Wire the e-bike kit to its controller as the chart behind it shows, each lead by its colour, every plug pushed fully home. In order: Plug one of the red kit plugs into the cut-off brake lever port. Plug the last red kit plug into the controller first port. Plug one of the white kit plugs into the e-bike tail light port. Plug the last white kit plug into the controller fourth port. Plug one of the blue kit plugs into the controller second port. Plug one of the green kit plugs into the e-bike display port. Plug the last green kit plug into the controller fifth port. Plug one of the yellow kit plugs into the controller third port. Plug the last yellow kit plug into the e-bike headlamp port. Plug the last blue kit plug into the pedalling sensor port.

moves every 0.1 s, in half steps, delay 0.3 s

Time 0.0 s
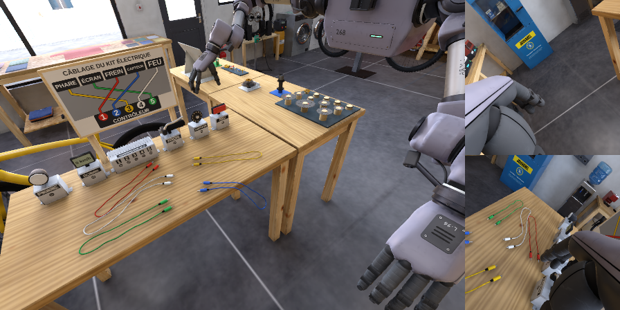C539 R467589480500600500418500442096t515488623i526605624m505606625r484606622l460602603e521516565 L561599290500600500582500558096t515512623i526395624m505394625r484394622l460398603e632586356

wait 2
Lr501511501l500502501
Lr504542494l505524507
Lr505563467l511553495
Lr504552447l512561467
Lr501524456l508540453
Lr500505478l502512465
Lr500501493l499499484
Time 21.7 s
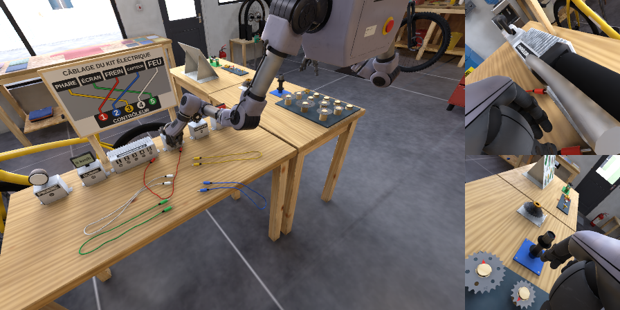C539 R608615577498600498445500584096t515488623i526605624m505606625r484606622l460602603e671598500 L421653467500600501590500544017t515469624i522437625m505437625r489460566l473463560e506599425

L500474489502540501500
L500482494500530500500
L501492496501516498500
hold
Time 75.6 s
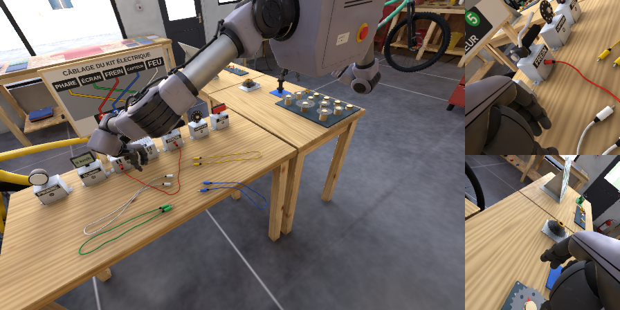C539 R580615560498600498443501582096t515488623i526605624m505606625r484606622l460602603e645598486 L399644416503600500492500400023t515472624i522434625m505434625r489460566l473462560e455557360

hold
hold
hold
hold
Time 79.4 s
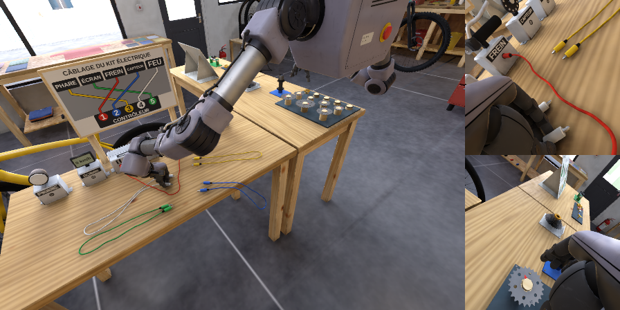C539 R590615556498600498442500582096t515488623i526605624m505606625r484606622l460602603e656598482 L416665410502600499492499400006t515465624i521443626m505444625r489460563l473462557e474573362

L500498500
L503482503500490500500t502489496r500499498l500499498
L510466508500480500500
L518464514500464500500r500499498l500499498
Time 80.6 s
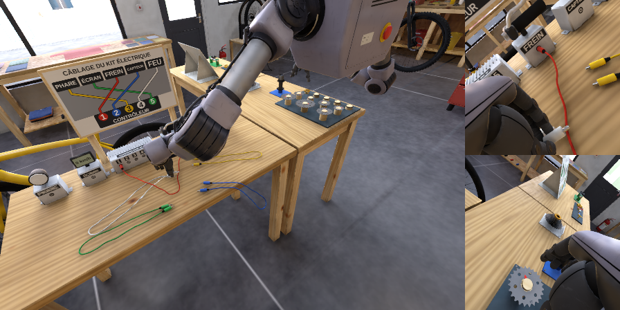C539 R590615556498600498442500582096t515488623i526605624m505606625r484606622l460602603e656598482 L425656417503600499545498411006t515465624i521442626m505444625r488457555l472461551e482564345

L527494525500444500500
L526494527499444502500
L527494525499444502500
L529494526500444500500
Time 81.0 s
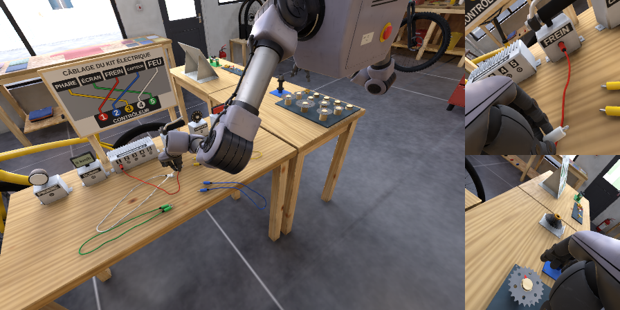C539 R590615556498600498442500582096t515488623i526605624m505606625r484606622l460602603e656598482 L431654423502600501577499436006t515465624i521442626m505444625r488457555l472460551e495576346

L527494525500444500500
L528496528500444500500
L528496528498444499500
L529496526498444499500
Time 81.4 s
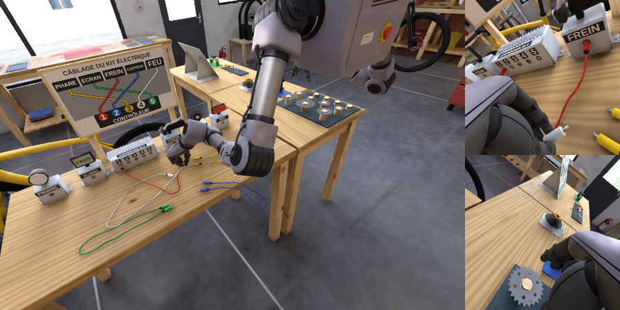C539 R590615556498600498443500582096t515488623i526605624m505606625r484606622l460602603e656598482 L437653428501600502596500473006t515465624i521442626m505444625r488457555l472460551e509590356

L529496526498446499500
L529496526498444499500
L528496528498446499500
L528496528498446499500
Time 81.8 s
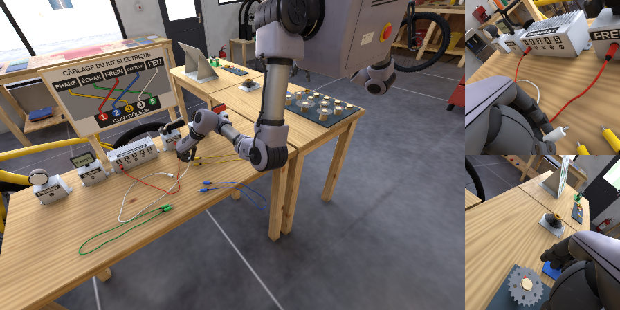C539 R590615556498600499443500582096t515488623i526605624m505606625r484606622l460602603e656598482 L443651434500600503599500515006t515465624i521442626m505444625r488457555l472460551e521602374

L528496528498444499500
L525496525499450497500
L520496521499462497500
L511498511498478499500
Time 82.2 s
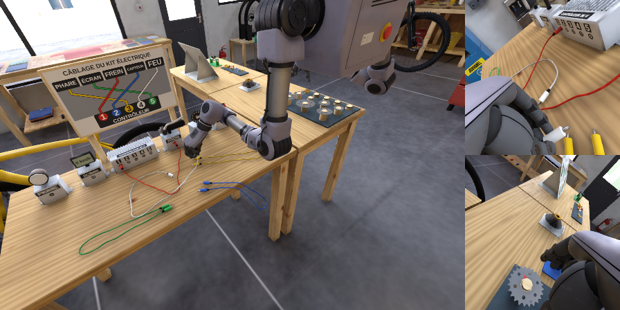C539 R590615556498600498443500582096t515488623i526605624m505606625r484606622l460602603e656598482 L449650439498600502584500554006t515465624i521442626m505444625r488457555l472460551e528606393

L505500504500492500500
hold
hold
Lt502490497i499508497m500505497l500499500
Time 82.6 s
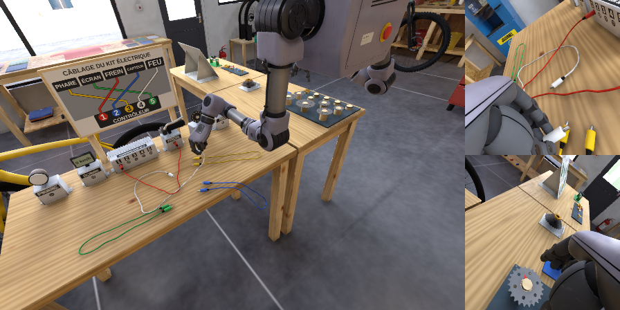C539 R590615556498600498443500582096t515488623i526605624m505606625r484606622l460602603e656598482 L453649444498600501565500576006t515465624i521442626m505444625r488457555l472460551e528607405

hold
B500499499
B500491491
B498476477
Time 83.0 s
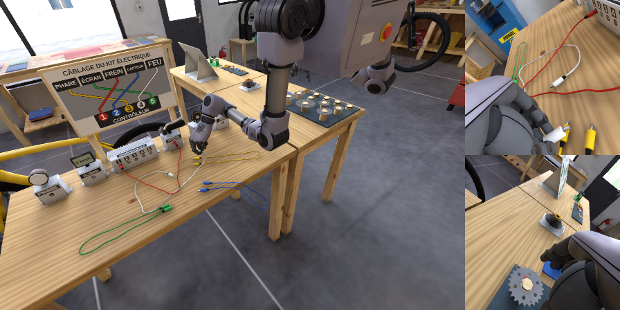C539 R590615556498600498442500582096t515488623i526605624m505606625r484606622l460602603e656598482 L453649444498600502564500577006t515465624i521443626m505445625r488457555l472460551e528607405

B496461463
B494450452
B493446448
B493446448
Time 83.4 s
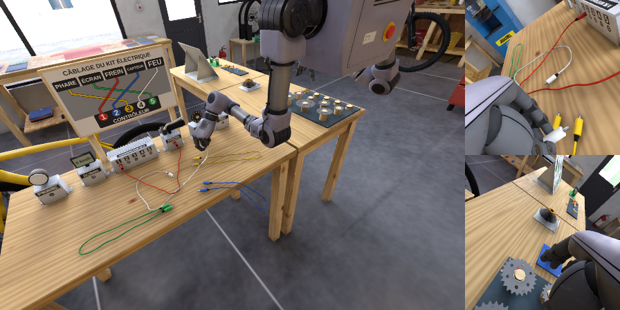C539 R601615559498600498446500584096t515488623i526605624m505606625r484606622l460602603e661598482 L459648453498600502568500574006t515465624i521443626m505445624r488457555l472460551e531607409

B494452453
B496462463
B498476477
hold
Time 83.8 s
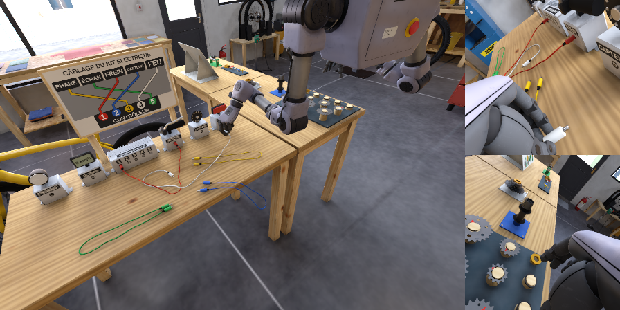C539 R644615565498600499460500592096t515488623i526605624m505606625r484606622l460602603e690598479 L487649482499600502578500562006t515465624i521443626m505445624r488457555l472460551e550607427

hold
hold
Lt501489497m500503499
hold
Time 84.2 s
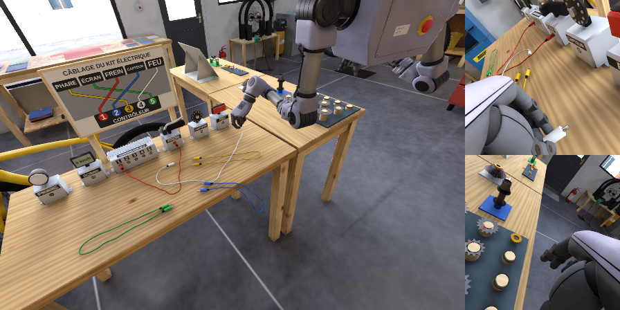C539 R660615565498600499466500594096t515488623i526605624m505606625r484606622l460602603e704598476 L499649492499600502582500557006t515465624i521443626m505446624r488457555l472460551e561607435

hold
hold
hold
hold
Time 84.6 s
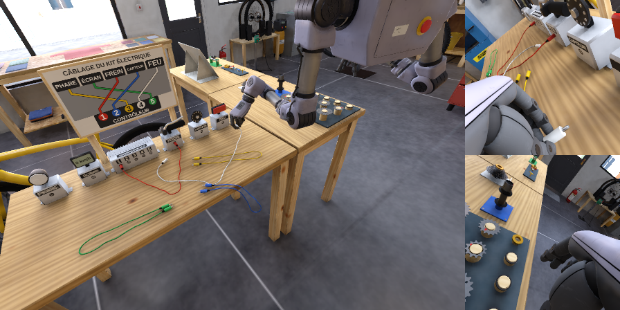C539 R659615565498600499466500594096t515488623i526605624m505606625r484606622l460602603e703598476 L497649492499600502582500557006t515465624i521443626m505446624r488457555l472460551e560607435

hold
hold
hold
hold
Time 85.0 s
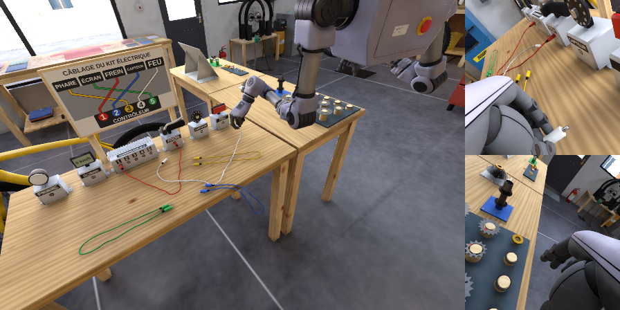C539 R659615565498600499466500594096t515488623i526605624m505606625r484606622l460602603e703598476 L498649492499600502582500557006t515465624i521443626m505446624r488457555l472460551e560607435

hold
hold
hold
hold
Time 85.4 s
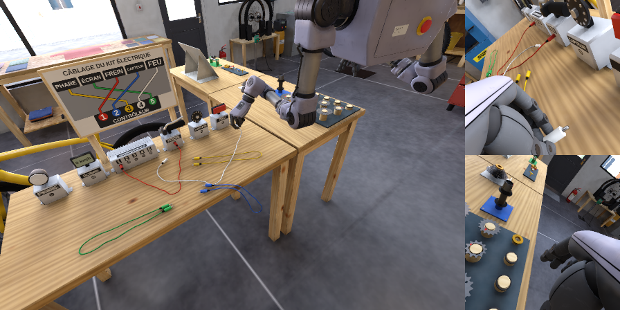C539 R659615565498600499466500594096t515488623i526605624m505606625r484606622l460602603e703598476 L498649492499600502582500557006t515465624i521443626m505446624r488457555l472460551e560607435

hold
hold
L486508514
L471518532498498499500
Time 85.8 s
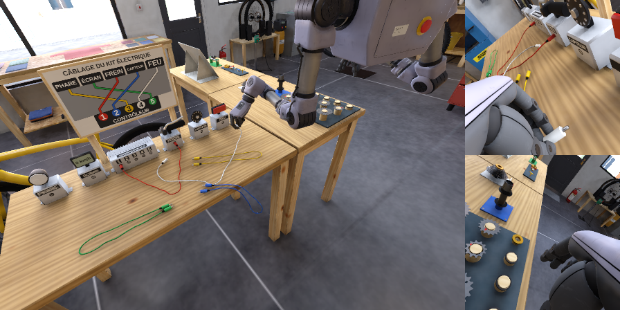C539 R659615565498600499466500594096t515488623i526605624m505606625r484606622l460602603e703598476 L498649492499600502582500557006t515465624i521443626m505446624r488457555l472460551e560607435

L459524544t502489497i499508497m500502500
L458524548499498497500
L455522549
L456518552
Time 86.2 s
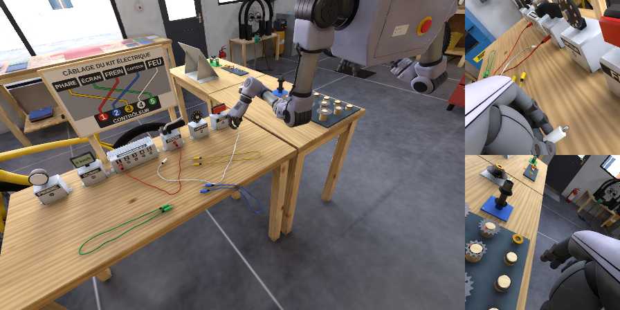C539 R659615565498600499466500594096t515488623i526605624m505606625r484606622l460602603e703598476 L493652496499600501581500558006t515465624i521443626m505446624r488457555l472460551e557607438

L467508541
L480504529t500493497i500503499m500503498
L486502518t500494498
L492500510t499503502i500499502m500501502r500503511l501503508
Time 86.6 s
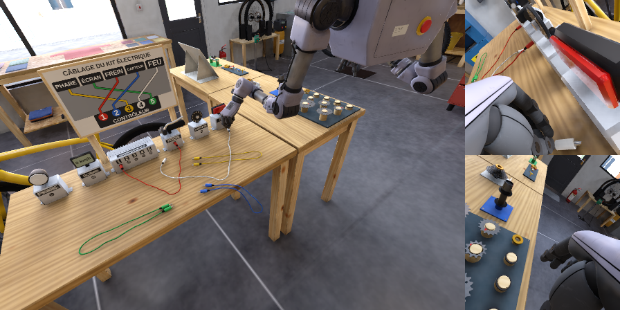C539 R659615565498600499466500594096t515488623i526605624m505606625r484606622l460602603e703598476 L484656507500600501581499559000t516458623i521448624m505447624r488457555l472460551e548604451

Lt500501502i500501501m500501502
Lt500500502i500503501
Lt500499500i500501500m500500499
L505494491500506500500t500501500i500498500m500498500l500500501
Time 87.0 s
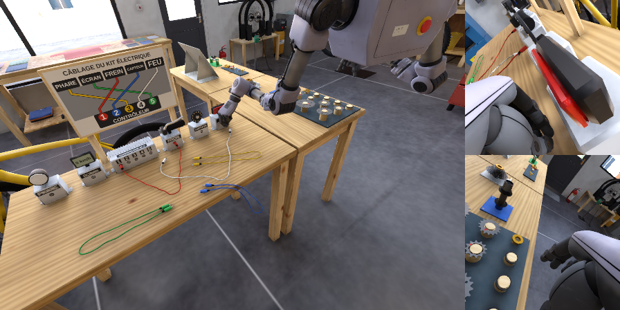C539 R659615565498600499466500594096t515488623i526605624m505606625r484606622l460602603e703598476 L481656511500600501581499559000t515459624i521447625m505448625r489460560l473462555e545603456

L512486479500514500500t500506500i501490501m500492501
L518482470502528501500t500511500i501490500m500487501
L517480468502540501500t500511500i501490500m500488500
L514480469500546500500
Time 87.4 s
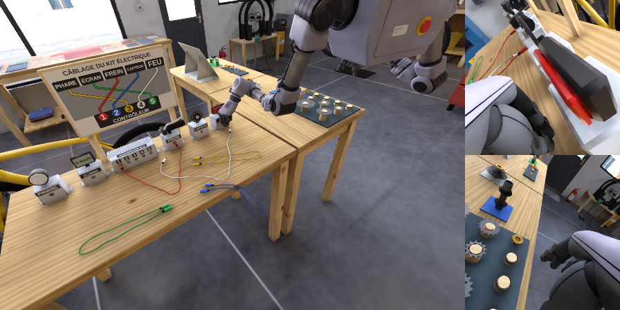C539 R659615565498600499466500594096t515488623i526605624m505606625r484606622l460602603e703598476 L482655509500600501583499556000t515460625i521447626m505448625r489460566l473463559e546603454

L513482473500546500500
L511486478502538501500
L506490483502530501500
L504494491500520500500
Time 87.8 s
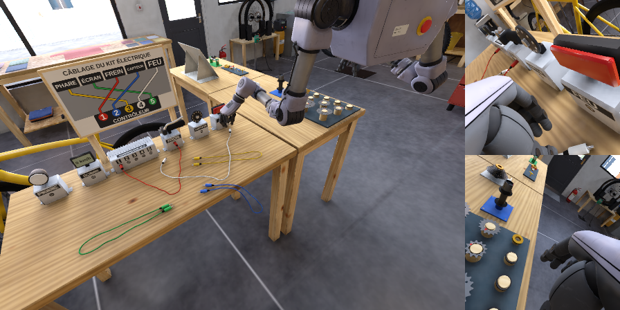C539 R659615565498600499466500594096t515488623i526605624m505606625r484606622l460602603e703598476 L486651503500600501596499528021t515471625i522436626m505435625r489460566l473463560e550606440

L501496496500508500500
hold
hold
L499518515500502500500
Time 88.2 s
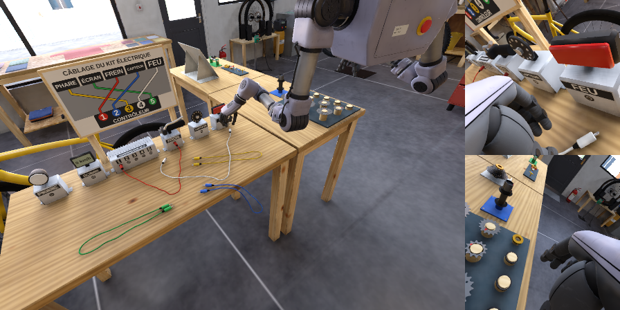C539 R659615565498600499466500594096t515488623i526605624m505606625r484606622l460602603e703598476 L487649500500600502600500509022t515472625i522435626m505435625r489460566l473463560e552607429

L496536526500504500500
L497548531500504500500
L498552527500504500500
L500548517
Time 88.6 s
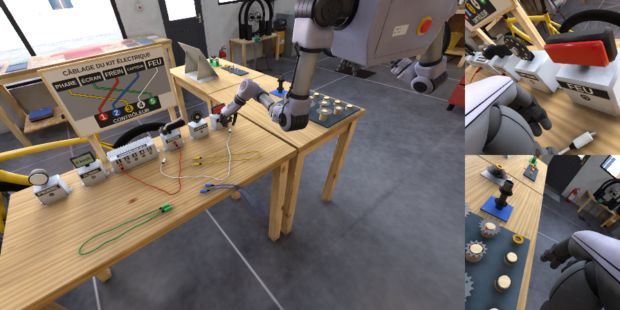C539 R659615565498600499466500594096t515488623i526605624m505606625r484606622l460602603e703598476 L487652502500600502600500508022t515472625i522435626m505435625r489460566l473463560e552607430

L499534504502502501500
L499526497
L501522496501500498500
hold
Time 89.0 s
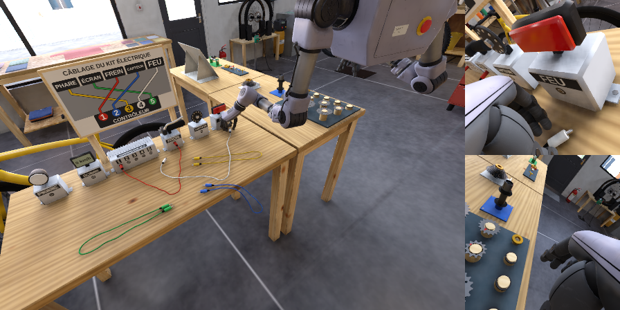C539 R659615565498600499466500594096t515488623i526605624m505606625r484606622l460602603e703598476 L486662506500600502600500506022t515472625i522435626m505435625r489460566l473463560e552607436

Li500499500
L504508500
hold
Lt501497500i500502500m500501500
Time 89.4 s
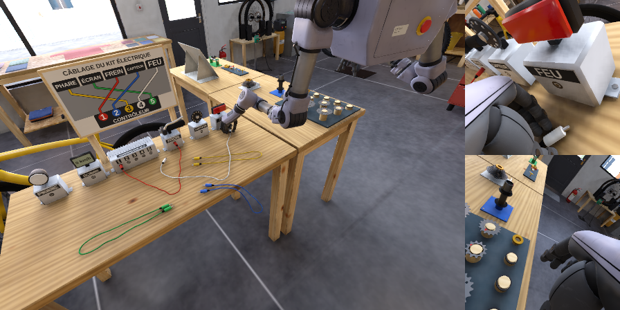C539 R659615565498600499466500594096t515488623i526605624m505606625r484606622l460602603e703598476 L486665506501600502600499505022t515472625i522436626m505435625r489460566l473463560e552607436

L503506499t501494500i500505500m500505500
L503504499
Lt500494500i499506500m500505500
Lt500495500i499507499m500505500
L504506500t500495500i499507499m500505500
L504508500t500497500m500505500
Lt501498499i500502499m500501499
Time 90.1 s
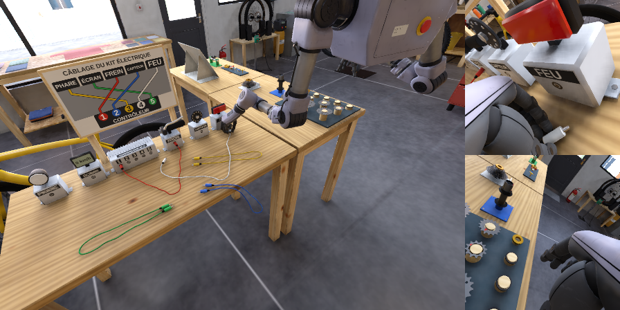C539 R659615565498600499466500594096t515488623i526605624m505606625r484606622l460602603e703598476 L486665506501600502600499505012t515466625i522439626m505440625r489460566l473463560e552607436

Lt501493497i500504498m500502498r500500499l500500499
Lt502489496i500506498m500504498r500500497l500500497
Lt502487496i499507498m500505498
L503504497r500500497
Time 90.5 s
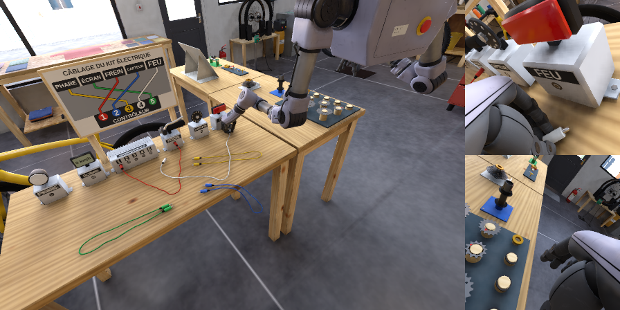C539 R659615565498600499466500594096t515488623i526605624m505606625r484606622l460602603e703598476 L486665506501600502600499505008t515465625i521442626m505443625r489460566l473463560e552607436

Lr500500497l500500498
Ll500500498
L503502497r500500497l500500498
Lr500500497l500500498
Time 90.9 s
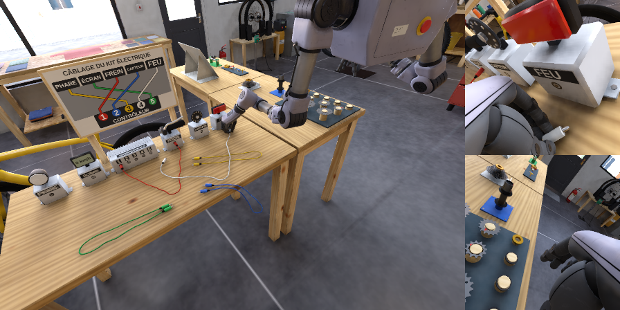C539 R659615565498600499466500594096t515488623i526605624m505606625r484606622l460602603e703598476 L486665506501600502600499505006t515464624i521441626m505443625r489460563l473463557e552607436

hold
Lr500499497l500499498
hold
L500500500500498500500
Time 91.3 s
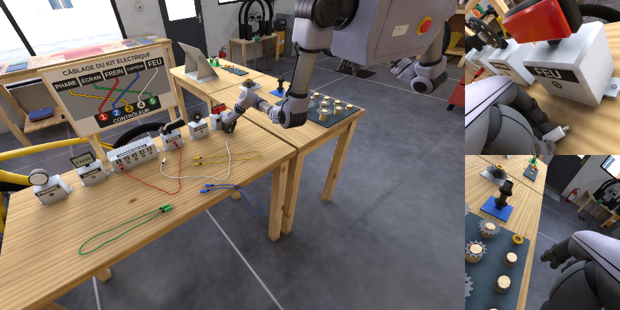C539 R659615565498600499466500594096t515488623i526605624m505606625r484606622l460602603e703598476 L486665506501600502600499505006t515464624i521441626m505443625r489460559l473463554e552607435

L500490500500488500500t501489497r500499499l500499499
L497476501500476500500
L494470504500462500500
L493474506500452500500i499508497r500498499l500499499
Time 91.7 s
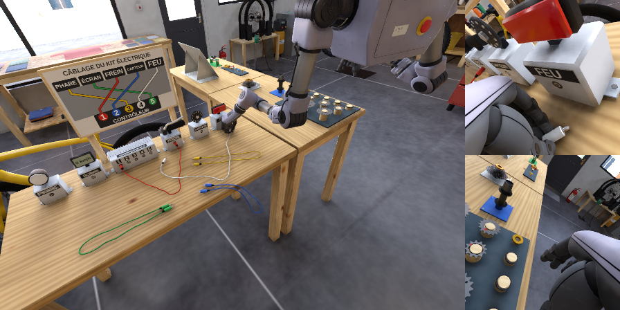C539 R659615565498600499466500594096t515488623i526605624m505606625r484606622l460602603e703598476 L486664506501600502600499507006t515464624i521441626m505443625r488459557l473462552e552607436

L494480504500448500500
L495482502497448501500
L495486502497458501500
L497490503498470499500
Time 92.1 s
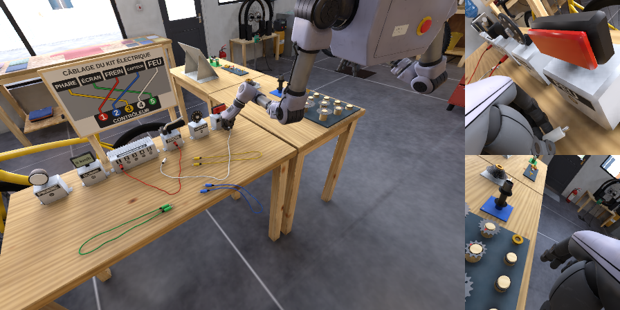C539 R659615565498600499466500594096t515488623i526605624m505606625r484606622l460602603e703598476 L485659507500600503593499537006t515464625i521442626m505443625r488457556l472460551e551606442

L497496501498484499500
L499498502500494500500
hold
L500500500
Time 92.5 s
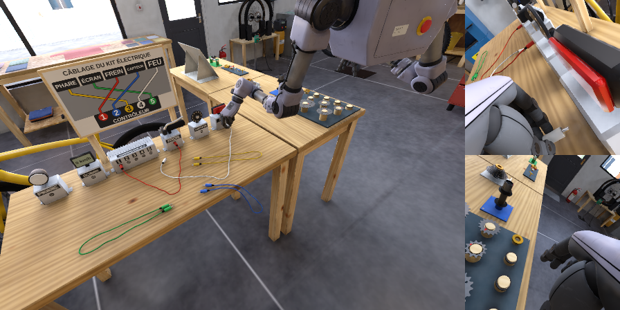C539 R659615565498600499466500594096t515488623i526605624m505606625r484606622l460602603e703598476 L484656507499600502579500561006t514464625i521442625m505443625r488457555l472460551e548604451

hold
L493502506498498499500
L491502513
L490500515499496497500t503488496i499506498
L491500512499496497500
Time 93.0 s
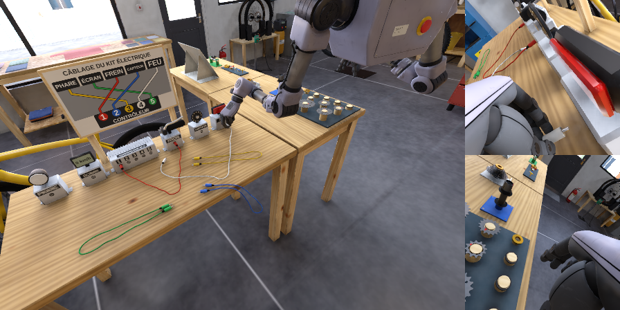C539 R659615565498600499466500594096t515488623i526605624m505606625r484606622l460602603e703598476 L484656507499600502578500562006t514464625i521442625m505443625r488457555l472460551e548604452

L492500510498498499500
L492500510
L495500507
hold
